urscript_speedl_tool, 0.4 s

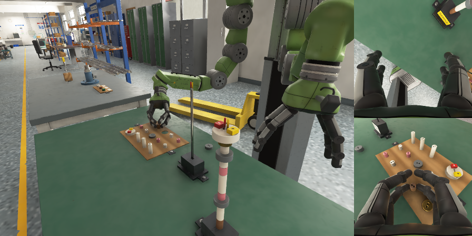R -96 372 788, -4 56 -82, -100 0 5, 3, tips 18 -9 147, 18 10 147, -18 14 147, -18 -14 147. L 241 248 367, -13 99 -7, -96 -11 28, 126, tips 18 74 147, 18 -74 147, -18 -74 147, -18 74 147. Base. Camera 404, -2 41 91, 100 4 0

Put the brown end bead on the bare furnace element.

speedl(in_tool([0.008, -0.002, -0.007, 0.00, 0.00, 0.00]), a=5) # right
rq_move(255) # right
set_thumb([0.000, 0.011, -0.004]) # right
set_index([0.000, -0.015, -0.006]) # right
set_middle([0.000, -0.017, -0.006]) # right
set_ring([0.000, 0.015, -0.004]) # right
speedl(in_tool([0.000, 0.000, 0.000, 0.00, 0.00, 0.00]), a=5) # left
rq_move(0) # left
set_thumb([0.000, 0.000, 0.000]) # left
set_index([0.000, 0.000, 0.000]) # left
set_middle([0.000, 0.000, 0.000]) # left
set_ring([0.000, 0.000, 0.000]) # left
set_base([0.000, 0.000, 0.000])
